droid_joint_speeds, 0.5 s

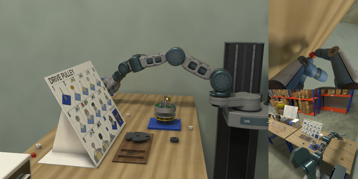R joints 68 24 56 56 22 23 11, -13 -830 51, -36 -63 -68, -34 -60 73, 53, tips 0 29 121, 19 0 159, 0 100 154, -13 0 159. Torso joints 535. Base. Camera 1803 -358 473, -97 -15 -21, -15 99 1

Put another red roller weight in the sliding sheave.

[-0.18, 0.26, -0.31, 0.51, -0.12, -0.20, 0.02, 0.67, 0.000, 0.000, 0.000, 0.000, 0.000, 0.000, 0.000, 0.000, 0.000, 0.000, 0.000, 0.000, 0.000, 0.000, 0.000, 0.000]
